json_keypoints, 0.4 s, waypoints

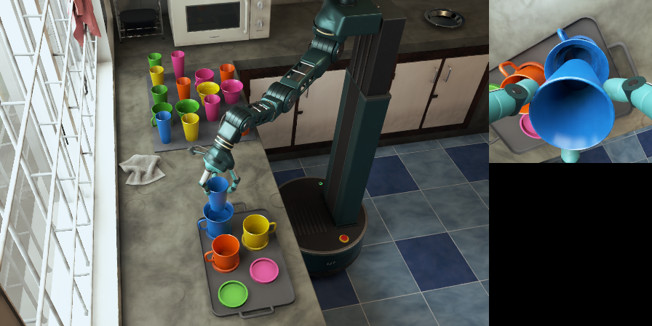R 581 470 241, 8 5 -100, -84 -53 -9, 65, tips 0 -40 152, 36 21 152, -35 20 152. Base. Camera 717 1535 1375, -15 -71 -69, -98 19 1
{"arm": {"points": [572.0, 463.1, 360.8, 616.9, 492.2, 245.3, 545.9, 447.0, 237.3], "thumb": [0.0, -40.0, 152.1], "index": [35.7, 20.6, 151.9], "middle": [-35.0, 20.2, 152.2]}, "base": [0.0, 0.0, 0.000]}

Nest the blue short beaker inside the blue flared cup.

{"arm": {"points": [572.2, 463.5, 301.4, 610.6, 487.6, 185.0, 552.1, 450.3, 178.8], "thumb": [0.0, -31.6, 150.1], "index": [25.7, 12.6, 148.9], "middle": [-23.8, 13.7, 149.1]}, "base": [0.0, 0.0, -0.001]}
